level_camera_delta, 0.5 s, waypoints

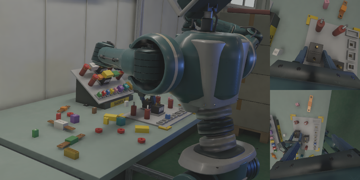R 253 219 1532, 0 100 1, 96 0 -27, 110. L 98 440 1552, 28 87 42, 84 -1 -54, 51. Base. Camera 480, 2 24 97, 100 -7 0

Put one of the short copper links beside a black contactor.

R500500500500500500500 L493457498500500501500 B500500500
